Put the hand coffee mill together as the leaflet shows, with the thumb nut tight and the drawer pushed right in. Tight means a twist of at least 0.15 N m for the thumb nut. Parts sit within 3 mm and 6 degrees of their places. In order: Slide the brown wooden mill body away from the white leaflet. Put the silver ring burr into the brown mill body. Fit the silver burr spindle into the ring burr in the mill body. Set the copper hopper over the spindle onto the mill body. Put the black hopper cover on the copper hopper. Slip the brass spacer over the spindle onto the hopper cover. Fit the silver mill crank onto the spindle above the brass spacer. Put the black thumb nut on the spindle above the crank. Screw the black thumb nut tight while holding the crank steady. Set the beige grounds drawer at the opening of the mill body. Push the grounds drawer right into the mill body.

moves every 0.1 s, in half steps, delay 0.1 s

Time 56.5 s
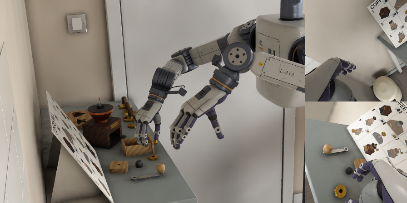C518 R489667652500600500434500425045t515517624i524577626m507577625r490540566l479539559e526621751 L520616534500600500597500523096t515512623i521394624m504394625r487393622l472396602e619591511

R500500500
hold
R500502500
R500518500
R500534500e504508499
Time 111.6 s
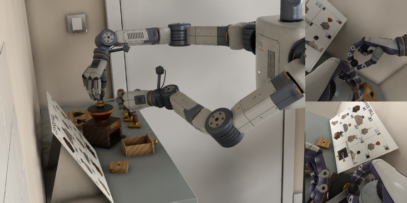C518 R440636700500600500473500404027t515526624i524568625m506568625r490540566l479539559e518595750 L463638704455518588589500546011t515466624i521440626m504440625r488439622l473437609e546638603

R499500499500412500500
R501498499500430500500
R501498499501460499500
hold
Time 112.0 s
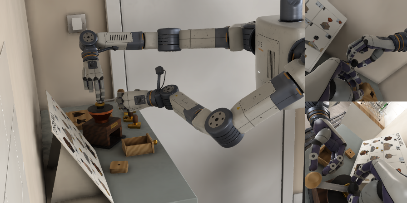C518 R440637699500600498530499404027t515526624i524568625m506568625r490540566l479539560e509593730 L463638704455517588589500546011t515466624i521440626m504440625r488439622l473437609e546638603

hold
hold
hold
R500500500501504501500t500506500i500493500m500495500
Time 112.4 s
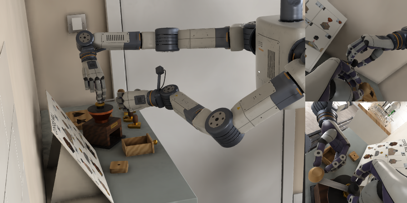C518 R440637700500600499532499405027t515526624i524568625m506568625r490540566l479539560e508592728 L463638705455518588589500546011t515466624i521440626m504440625r488439622l473437609e546638603

R501500499501508501500t500510500i500490500
R501500501500512500500t500504500i500495500m500495500
R500500503500516500500t500498500i499500500m500495500
R499502501500536500500t501504499i499496499m500499499
